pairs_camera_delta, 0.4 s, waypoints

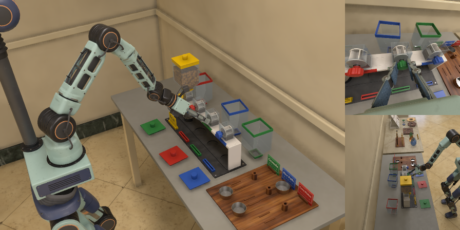R 144 20 1754, 78 44 44, 39 21 -90, 29. Base. Camera 1945, -8 -82 -57

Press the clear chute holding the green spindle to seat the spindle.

position x=+3 y=+1 z=+2 rotation rx=+0.1 ry=+0.0 rz=+0.2 grip=+20 | base forward=+1 left=-1 turn_left=-0.1
